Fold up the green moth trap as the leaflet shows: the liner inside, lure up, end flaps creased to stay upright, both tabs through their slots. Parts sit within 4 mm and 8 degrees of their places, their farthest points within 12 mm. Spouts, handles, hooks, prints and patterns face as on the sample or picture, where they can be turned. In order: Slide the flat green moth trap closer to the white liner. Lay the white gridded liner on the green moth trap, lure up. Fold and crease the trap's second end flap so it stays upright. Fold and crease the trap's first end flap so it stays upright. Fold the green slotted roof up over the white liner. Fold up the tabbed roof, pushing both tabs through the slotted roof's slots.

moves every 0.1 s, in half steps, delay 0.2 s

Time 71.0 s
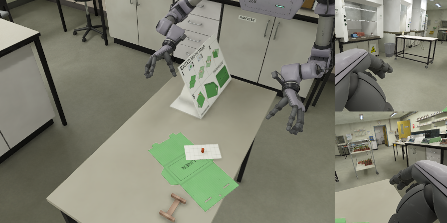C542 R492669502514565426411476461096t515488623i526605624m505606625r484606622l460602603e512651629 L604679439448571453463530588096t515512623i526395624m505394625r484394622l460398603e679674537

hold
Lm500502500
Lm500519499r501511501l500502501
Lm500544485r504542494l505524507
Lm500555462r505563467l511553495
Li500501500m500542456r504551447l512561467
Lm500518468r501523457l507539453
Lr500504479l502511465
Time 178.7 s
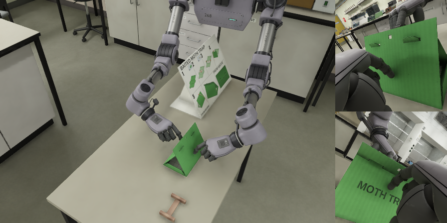C542 R504714447541587474562452437054t516499625i525593626m505543575r489540566l473537560e497670546 L538719433470594517593525526054t515500624i525407626m505457574r489460566l473463560e597673506

R484492508i500501500 L522486495i500499500
R470482515i500498500 L541476508499500498500i500501500
R456474526 L558468531i500502501
R446470536 L570466552
R448468535 L565466555
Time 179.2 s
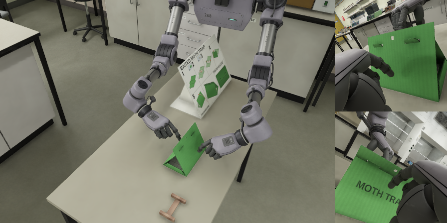C542 R498711451541588474562453437055t516499625i525594626m505543575r489540566l473537560e495672549 L546714435472594517594523525054t515500624i525406625m505457574r489460566l473463560e603677509

R454470528 L555468544
R464476520 L543476533502502500500
R481488512 L526486521
R493496504
hold
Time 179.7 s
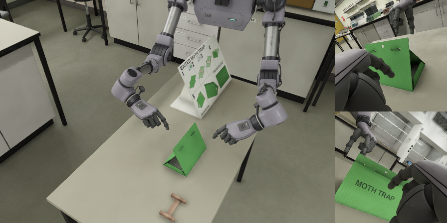C542 R488704458541588474562453437055t516499625i525594626m505543575r489540566l473537560e488675554 L559708446472594517594524525054t515500624i525407626m505457574r489460566l473463560e617685517

hold
hold
hold
hold
hold
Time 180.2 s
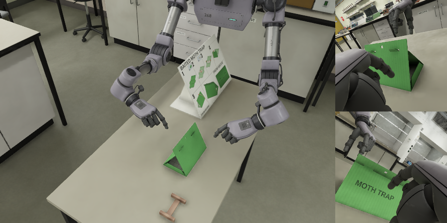C542 R488704458541587474562453437055t516499625i525594626m505543575r489540566l473537560e488675554 L559707446472594518594523525054t515500624i525407626m505457574r489460566l473463560e617685517

hold
hold
hold
hold
hold
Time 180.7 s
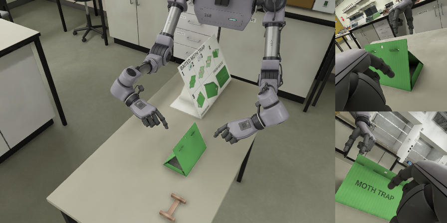C542 R488704458541587474562453437055t516499625i525594626m505543575r489540566l473537560e488675554 L559707446472594518594524525054t515500624i525407626m505457574r489460566l473463560e617685517

done
